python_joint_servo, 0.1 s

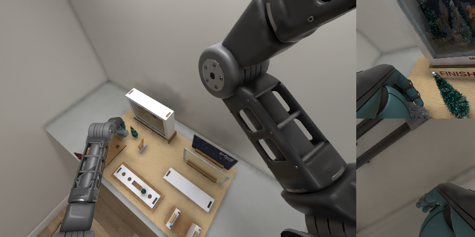R joints 101 3 0 118 0 -70 1, 303 -250 1040, 93 -5 36, -36 0 93, 96, tips 15 -12 123, 21 106 124, 4 106 125, -13 107 122. L joints 49 -1 -45 49 25 -52 9, 690 -17 66, 0 1 -100, -90 43 0, 16, tips 15 -31 124, 24 -62 126, 6 -62 125, -10 -40 62. Torso joints 546. Base. Head -36 57. Camera 217 -41 767, 44 -32 -84, -58 -81 0
right.servo_j([1.754, 0.051, -0.004, 2.060, -0.006, -1.230, 0.012])
right.gripper.move(0.096)
right.move_thumb(0.015, -0.012, 0.123)
right.move_index(0.021, 0.106, 0.124)
right.move_middle(0.004, 0.106, 0.125)
right.move_ring(-0.013, 0.107, 0.122)
left.servo_j([0.858, -0.025, -0.781, 0.850, 0.442, -0.914, 0.164])
left.gripper.move(0.016)
left.move_thumb(0.015, -0.031, 0.124)
left.move_index(0.024, -0.062, 0.126)
left.move_middle(0.006, -0.062, 0.125)
left.move_ring(-0.010, -0.040, 0.062)
torso.move(0.546)
base.move(0.000, 0.000, 0.000)
head.move(-0.621, 0.996)

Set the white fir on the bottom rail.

left.gripper.move(0.000)
left.move_thumb(0.015, -0.038, 0.122)
left.move_index(0.023, -0.057, 0.125)
left.move_middle(0.006, -0.059, 0.123)
left.move_ring(-0.010, -0.040, 0.059)
